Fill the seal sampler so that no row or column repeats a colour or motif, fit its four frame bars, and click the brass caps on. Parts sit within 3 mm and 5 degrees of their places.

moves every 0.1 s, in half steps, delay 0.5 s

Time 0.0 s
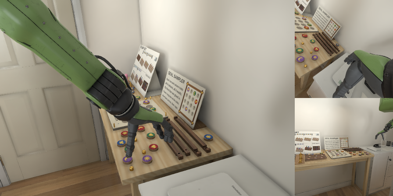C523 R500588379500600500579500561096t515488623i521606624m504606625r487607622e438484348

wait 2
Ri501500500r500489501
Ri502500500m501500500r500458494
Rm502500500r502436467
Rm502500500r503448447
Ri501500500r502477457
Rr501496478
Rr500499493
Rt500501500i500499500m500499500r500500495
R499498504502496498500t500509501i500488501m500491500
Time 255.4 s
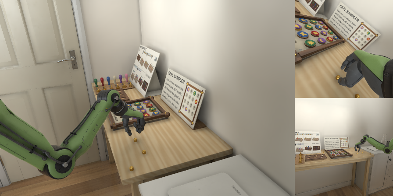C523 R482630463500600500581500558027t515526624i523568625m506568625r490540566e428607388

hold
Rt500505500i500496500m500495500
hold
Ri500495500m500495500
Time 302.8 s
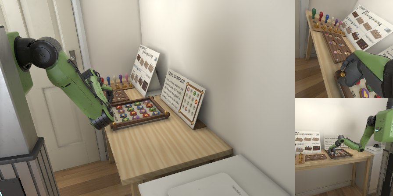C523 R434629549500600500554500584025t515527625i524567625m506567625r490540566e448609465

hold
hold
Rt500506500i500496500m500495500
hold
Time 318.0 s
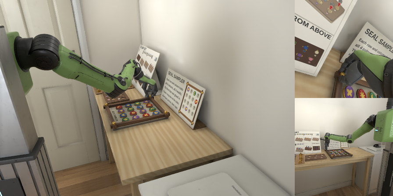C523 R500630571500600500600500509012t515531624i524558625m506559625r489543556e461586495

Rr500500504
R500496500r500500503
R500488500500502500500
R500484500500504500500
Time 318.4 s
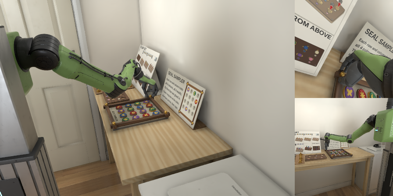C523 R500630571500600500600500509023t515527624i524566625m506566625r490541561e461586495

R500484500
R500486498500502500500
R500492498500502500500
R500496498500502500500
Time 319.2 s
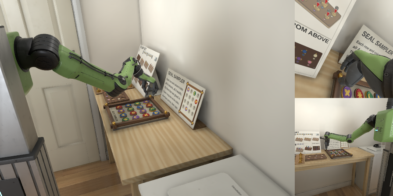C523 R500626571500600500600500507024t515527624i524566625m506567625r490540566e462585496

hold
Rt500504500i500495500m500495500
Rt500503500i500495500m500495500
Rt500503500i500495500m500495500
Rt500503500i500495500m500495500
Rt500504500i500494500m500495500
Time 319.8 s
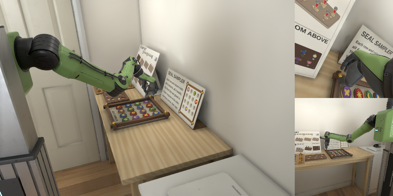C523 R500626571500600500600500506020t515529624i524564625m506564625r490540566e462585496

Rt500504500i500494500m500495500
Rt500504500i500495500m500495500
Rt500504501m500496500
R500502500t500504501
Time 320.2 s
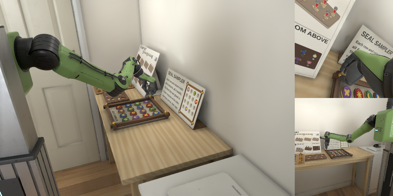C523 R500626571500600500600500506010t515533624i524558626m506558625r490540566e462585496

R500506500t500505500
R500510500500498500500t500504498i499498499m500498499
R498510500t500507497i499497498m500497498r500500499
R498514500500498500500t501512495i498494497m499495497r500500497
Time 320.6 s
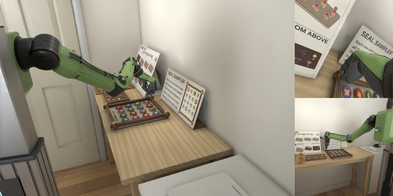C523 R500626571500600500600500506000t515538624i524551626m506552626r490540566e462585496

R498516500500498500500t502517493i498491496m499491496
R498518500t501511497i498492498m500495499r500500497
R498518500498498500500t500506498i499494498m500497499r500500497
Rt500506498r500501498
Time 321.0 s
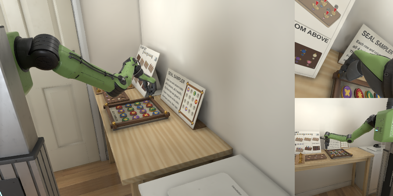C523 R500627571500600500600500507000t515540625i524550626m506550625r490540566e462585496

R498518502
Rm500498500
Ri499500500m500499500
hold
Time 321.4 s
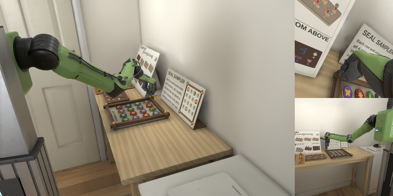C523 R500627571501600501600499508000t516542624i524549625m506548624r490540562e462585495

R498510502t501506498i500502500m500501500r500500501
R498500502t500498500i500507501m500508501r500500503
R498494502t500490500i501515500m500516501r500499505
R498494502t500487500i501517500m500517501
R500494500i500514499m500514501
R500496500m500506501r500500501
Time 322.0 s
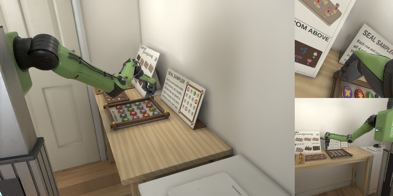C523 R500627571500600500600500508000t515541624i523548625m506547624r490541561e461585496

R500500500
R500506500
R500510500500498500500m500499500
R500514500
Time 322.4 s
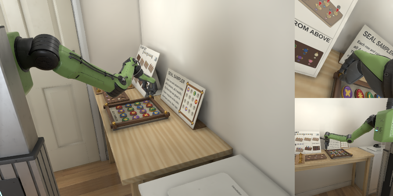C523 R500627572500600500600500509016t515531624i524562625m506563625r490540565e462585496

R498514500500498500500
R498510500500498500500
R500508500500498500500
R500504500
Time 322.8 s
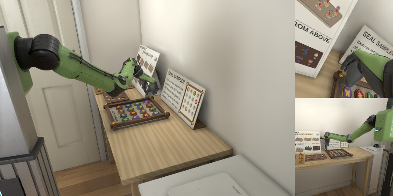C523 R500627571500600500600500509024t515528624i523567625m506567626r490540566e461585496

hold
hold
Rt500504500i500495500m500495500
hold
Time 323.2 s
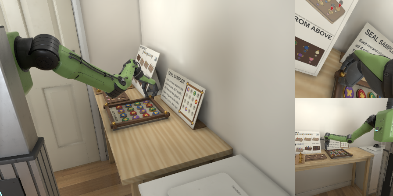C523 R500630571500600500599500510024t515527624i523567625m506566626r490540566e461586495

Ri500495500m500495500
Rt500503501i500501500m500494500
Rt500503501m500495500
Rt500504500m500494500
Rt500506499m500499499
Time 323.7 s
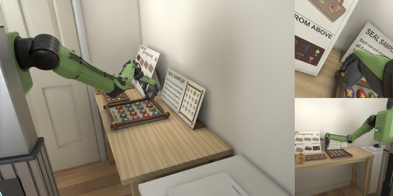C523 R500630572500600500599500511018t515530624i523563626m506563626r490540566e461586495

Rt500504499i500498500m500497499
Rt501509497i500495499m500495497r500500499
Rt501514495i499493498m500492496r500500497
R500500500t501515495i499494498m500491496
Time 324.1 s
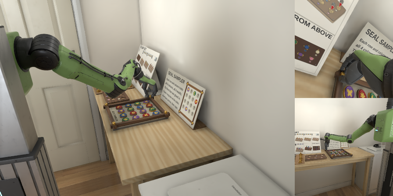C523 R500630572500600500599500511013t515533625i523564626m506558626r490540566e461586495

R500496500500502500500r500500497
R502494500502504500500r500500497
R502492500m499491496
Rr500500497
hold
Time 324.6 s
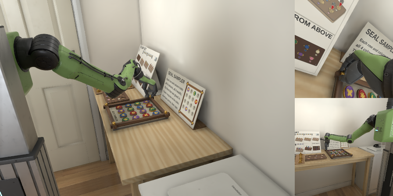C523 R500630571500600500599500511009t515535624i523559624m506558626r490540564e461586495

R500492500500500500500r500501497
hold
hold
R500494500t500507498i500499500m500496498
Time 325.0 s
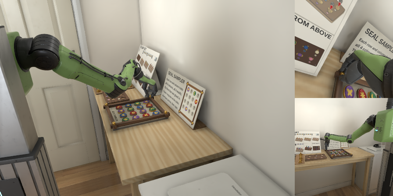C523 R500630571500600500600500509009t515535624i523559624m506558626r490540561e461586495

Rt500501500i500501500m500501500r500499501
Rt500499500i500502500m500502500
Rt500498500i500503500m500503500
Rt500496500i500504500m500504500
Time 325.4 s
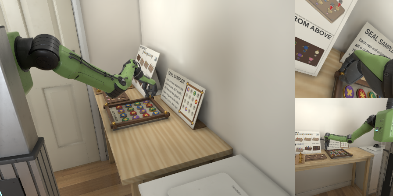C523 R500629571500600500600500509008t515535624i523559624m506558626r490541557e461586495

Rt500492500i500508501m500509500r500500502
Rt500494500i500506501r500500505
Ri501503501r500500505
Rr500500505
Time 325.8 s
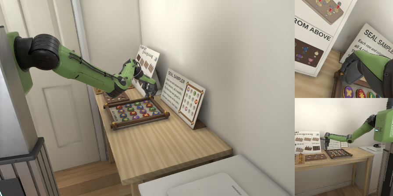C523 R500628571500600500600500509012t515533625i523560624m506559626r490540558e461585495

Ri501500500
R500492500500502500500i500501500
R500476500500504500500r500500501
R500456500500508500500
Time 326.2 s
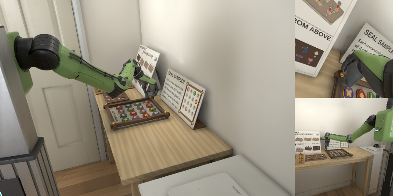C523 R500629571500600500600500509026t515526625i523567625m506568626r490540563e461585495

R500440498500508500500
R500430500500508500500
R500430500500506500500
R500440500500504500500
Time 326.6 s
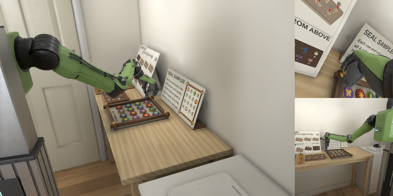C523 R500626571500600500600500507027t515526625i524568625m506568626r490540565e462585496

R500454498
R500470498
hold
hold
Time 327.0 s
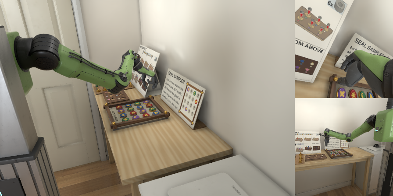C523 R500612572500600501600500502027t515526625i524568625m506568626r490540566e463580498

R498500500
hold
hold
hold
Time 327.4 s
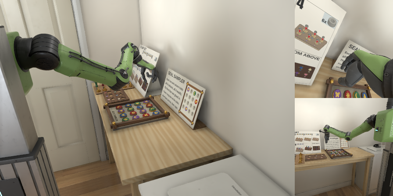C523 R500605571500600500600500501027t515526625i524568625m506568626r490540566e464578500

hold
hold
hold
hold
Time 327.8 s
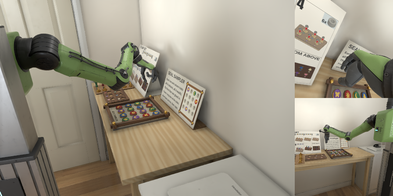C523 R500605571500600500600500501027t515526625i524568625m506568626r490540566e464578500

hold
hold
hold
hold
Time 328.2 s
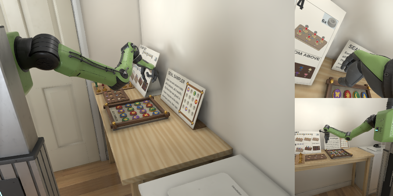C523 R500606571500600500600500501027t515526625i524568625m506568626r490540566e464578500

done
